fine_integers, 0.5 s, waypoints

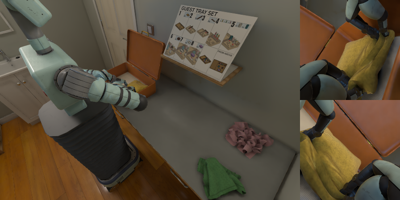R 369 -11 69, 16 0 -99, 99 5 16, 1, tips 10 27 104, 18 39 104, 3 41 107. L 369 113 68, 16 -1 -99, -88 46 -14, 0, tips 22 -37 102, 18 -50 106, 7 -45 104. Base. Camera -32 -741 836, 43 55 -72, 74 -67 -7
36884,-1088,6885,20896,21876,1659,63,954,2700,10430,1808,3905,10449,302,4141,10699,36908,11349,6777,-15603,25695,-1305,0,2174,-3716,10173,1768,-4994,10616,719,-4545,10406,0,0,0

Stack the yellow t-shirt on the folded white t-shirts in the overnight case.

36223,-1268,6063,21299,22434,684,0,1862,6714,8118,1290,1357,8701,515,2430,9589,36250,11211,6056,-16083,26270,-504,0,1886,-6700,8199,1575,-2062,9011,432,-3365,9776,3,-16,0
